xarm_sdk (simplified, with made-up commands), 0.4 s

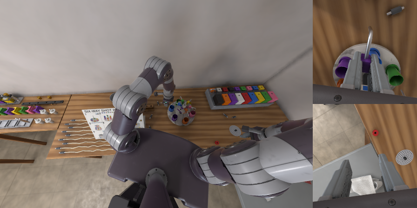R 235 -413 328, 0 0 -100, 100 8 0, 48. L 435 61 168, 1 0 -100, 100 -1 1, 16. Base. Camera 5 17 922, 47 14 -87, 29 -96 0
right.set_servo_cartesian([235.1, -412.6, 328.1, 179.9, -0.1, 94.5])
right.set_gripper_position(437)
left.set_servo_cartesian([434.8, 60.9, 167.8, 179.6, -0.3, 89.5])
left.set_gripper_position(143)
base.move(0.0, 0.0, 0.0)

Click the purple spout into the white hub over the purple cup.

right.set_servo_cartesian([235.5, -412.8, 327.9, 179.8, -0.2, 94.5])
left.set_servo_cartesian([431.6, -11.9, 191.1, 179.9, -0.1, 124.2])
left.set_gripper_position(0)
